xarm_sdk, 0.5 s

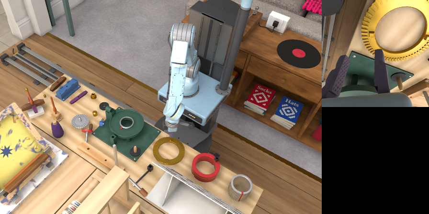R 422 147 82, 0 -1 -100, 74 68 -1, 44. Base. Camera 1236 607 1423, -53 -35 -77, -58 81 4
arm.set_servo_cartesian([421.7, 146.6, 81.8, -179.5, 0.2, 132.5])
arm.set_gripper_position(515)
base.move(0.0, 0.0, 0.0)

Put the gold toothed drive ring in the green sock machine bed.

arm.set_servo_cartesian([422.6, 153.1, 67.3, -179.8, 0.2, 131.6])
base.move(0.1, -0.1, 0.0)
